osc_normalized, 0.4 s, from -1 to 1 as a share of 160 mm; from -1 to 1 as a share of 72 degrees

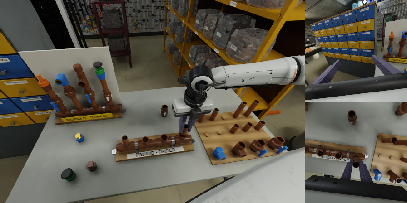R 376 -286 127, 0 0 -100, -27 -96 0, 24. L 416 485 243, 96 20 -21, 21 -98 0, 128. Base. Head -24 45. Camera 144 -33 607, 65 -29 -71, -41 -91 0

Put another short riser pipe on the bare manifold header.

[0.001, 0.002, -0.027, 0.000, 0.000, 0.000, 1.00, 0.000, 0.000, 0.000, 0.000, 0.000, 0.000, -1.00, 0.000, 0.000, 0.000, 0.000, 0.000]
